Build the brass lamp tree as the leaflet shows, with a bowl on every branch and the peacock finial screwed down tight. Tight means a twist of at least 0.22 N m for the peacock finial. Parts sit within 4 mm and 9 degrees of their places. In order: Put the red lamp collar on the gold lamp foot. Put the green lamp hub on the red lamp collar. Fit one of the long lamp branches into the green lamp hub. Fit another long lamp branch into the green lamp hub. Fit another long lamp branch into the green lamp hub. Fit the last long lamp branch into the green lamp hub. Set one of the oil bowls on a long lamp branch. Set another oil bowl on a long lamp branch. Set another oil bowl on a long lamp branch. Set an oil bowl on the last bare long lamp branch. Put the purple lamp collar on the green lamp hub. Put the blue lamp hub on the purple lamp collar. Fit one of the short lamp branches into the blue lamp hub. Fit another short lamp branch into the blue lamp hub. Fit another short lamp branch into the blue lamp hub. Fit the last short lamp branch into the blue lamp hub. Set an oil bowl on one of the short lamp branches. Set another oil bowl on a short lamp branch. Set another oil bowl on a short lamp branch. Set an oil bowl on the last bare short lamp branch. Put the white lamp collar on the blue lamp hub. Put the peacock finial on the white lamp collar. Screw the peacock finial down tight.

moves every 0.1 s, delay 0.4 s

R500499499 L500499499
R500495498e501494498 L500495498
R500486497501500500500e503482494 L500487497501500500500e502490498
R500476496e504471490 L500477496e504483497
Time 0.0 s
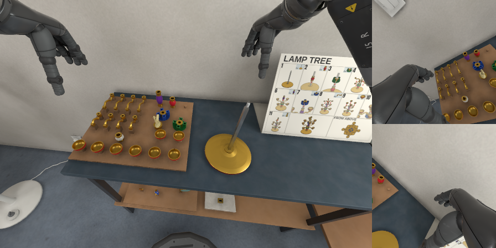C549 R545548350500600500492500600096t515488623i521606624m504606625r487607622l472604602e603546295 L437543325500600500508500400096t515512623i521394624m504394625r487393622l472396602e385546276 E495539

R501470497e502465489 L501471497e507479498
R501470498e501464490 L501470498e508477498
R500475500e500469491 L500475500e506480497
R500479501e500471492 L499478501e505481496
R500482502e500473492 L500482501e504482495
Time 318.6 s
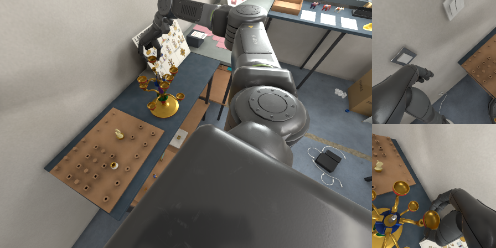C557 R459606411501600502400501494035t515521624i523570625m506571625r490543556l478541551e539551362 L372537248521597485579474445096t515512623i521394624m504394625r487393622l472396602e384533180 E445557

hold
R499498497
hold
Rt500514497i500494498m499493498
hold
Rt501514497
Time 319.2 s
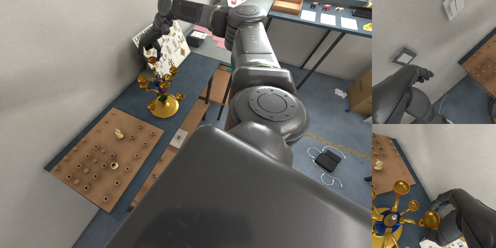C557 R459606411501600502400501494035t515521624i524570625m506571625r490543556l478541551e539551362 L372537248521597485579474445096t515512623i521394624m504394625r487393622l472396602e383533180 E445557

Ri499494499m500493498
R501500499
R501503499
R501505498
R501506498501500501500
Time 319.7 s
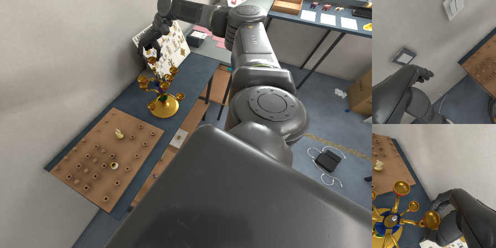C557 R459606410501600502400501494035t514520624i525570625m506571625r490543556l478541551e539551362 L372537248521597485579474445096t515512623i521394624m504394625r487393622l472396602e383533180 E445557

R501505498
R501505499
R500504499
R500504499
R500502498
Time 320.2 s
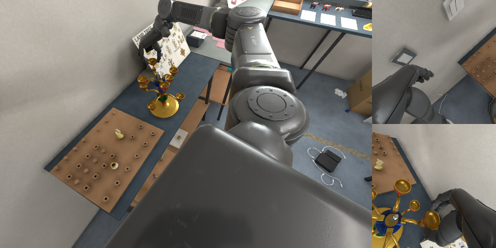C557 R459608410500600503400500494035t515520624i524571625m506571625r490543556l478541551e540551362 L372537248521597485579474445096t515512623i521394624m504394625r487393622l472396602e384533180 E445557

hold
hold
hold
R500500499
R500502499
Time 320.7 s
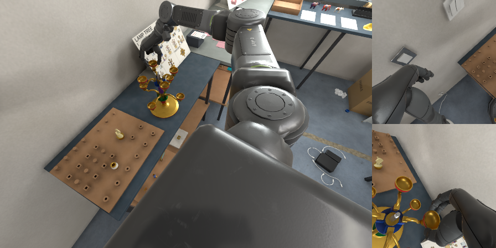C557 R459611411500600503400500494035t515520624i524571625m506571625r490543556l478541551e540553362 L372537248521597485579474445096t515512623i521394624m504394625r487393622l472396602e384533180 E445557

R499504498
R499504498t501511498i499495499m500494498e497498501
Rt500504500i500498500m500498500
Rt500499500i500501500m500501500
Rt500499500i500501500m500501500
Rt500499500i500502500m500502500
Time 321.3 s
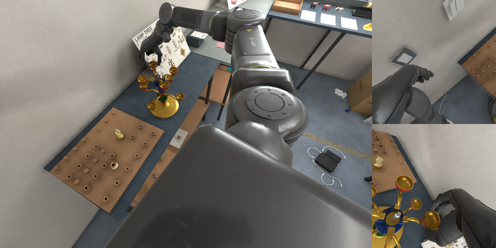C557 R459612411500600503400500494035t515520624i524571625m506571625r490543556l478541551e540553362 L372537248521597485579474445096t515512623i521394624m504394625r487393622l472396602e383533180 E445557

Rt500498500i500503500m500502500
Rt500495500i500506500m500506500r500499501l500499501
Ri500507500m500507500r500499502l501498503
Ri499505500r500498506l501498505
Rt501499500r500499504
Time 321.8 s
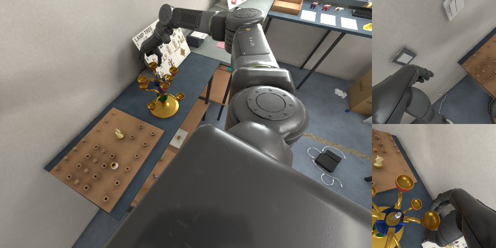C557 R459613410500600503400500494040t514518624i524572625m506573626r490543556l478541551e539552362 L372537248521597485579474445096t515512623i521394624m504394625r487393622l472396602e383533180 E445557

hold
Rr500498503l500500502
Rr500498503
Rr500499503l500500502
hold
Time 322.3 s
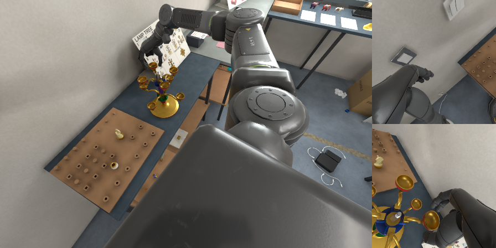C557 R459613410500600503400500494052t514514624i524580625m506581626r490541561l479539556e539552362 L372537248521597485579474445096t515512623i521394624m504394625r487393622l472396602e383533180 E445557

Rr500501501l501500502
R500497498r500501501
R500492498r500501501l500500501
R501485499
R503480501
R507478503500501500500t500497500i500503500m501502499
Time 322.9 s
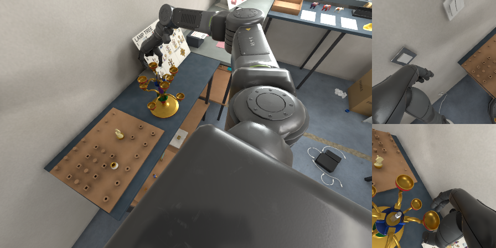C557 R459613410500600503400500494052t515513624i524580625m506581626r490540565l479539559e539552362 L372537248521597485579474445096t515512623i521394624m504394625r487393622l472396602e383533180 E445557

R514484508500504500500m501503499
R521492514500507500500m500502500
R527503519499511500500
R529513521499515500500
R528525520499518500500
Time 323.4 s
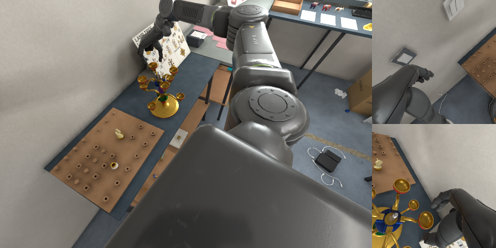C557 R460606411500600503400500495055t515512624i524582625m506582625r490540566l478539560e540550362 L372537248521597485579474445096t515512623i521394624m504394625r487393622l472396602e384533180 E445557

R524534517499520500500
R521537513499518501500
R517535510500515501500
R511529502500509500500
R505524494500505500500e503503499
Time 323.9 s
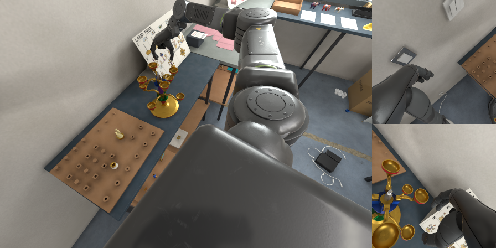C557 R473612421500600501402500518057t515511624i524583625m506583626r490540566l478539560e546551361 L372537248521597485579474445096t515512623i521394624m504394625r487393622l472396602e383533180 E445557

R500516488e504500499
R498509487
R498503491
hold
hold
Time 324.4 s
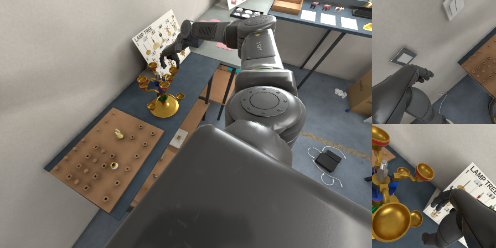C557 R479628423500600500407500536057t515511624i524583625m506583626r490540566l478539560e548555360 L372537248521597485579474445096t515512623i521394624m504394625r487393622l472396602e383533180 E445557

R497505495
R494512492
R494515491
R496514494
R498513497
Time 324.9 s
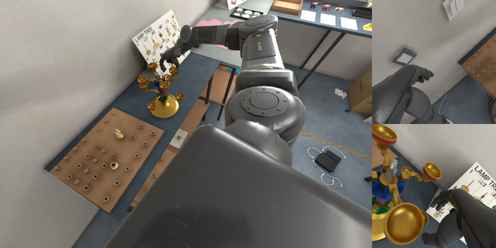C557 R478630421500600500407500536057t515511624i524583625m506583626r490540566l478539560e550555360 L372538248521597485579474445096t515512623i521394624m504394625r487393622l472396602e383533180 E445557

R499512498
R500507498
hold
R501498499
Rt500503500i500497500m500497500
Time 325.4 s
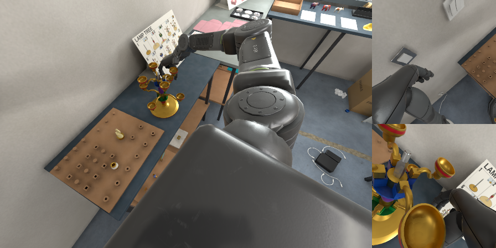C557 R476638419500600500407500536057t515511624i524583625m506583626r490540566l478539560e548558360 L372538248521597485579474445096t515512623i521394624m504394625r487393622l472396602e383533180 E445557

Rt500505500i500495500m500495500
Rt500505500i500495500m500495500
Rt500504500i500495500m500495500
Rt500504500i500495500m500495500
Rt500504500
Rt500502500i500499500
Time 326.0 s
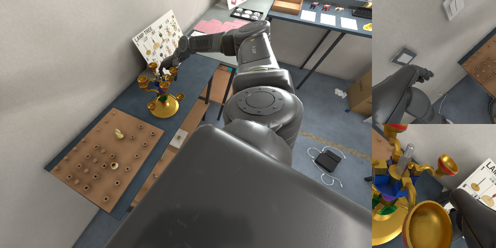C557 R476639419500600500407500536052t515513624i524580625m506580626r490540566l478539560e547559360 L372538248521597485579474445096t515512623i521394624m504394625r487393622l472396602e383533180 E445557

Rt500509499i500496500m500495499r500500499l501500499
Rt501515497i499492499m500492498r500500497l501500497
Rt500501500i500501500m500501500r500500501l501500500
Rt500499500i500502500l500500501
Rt500499500r500500502
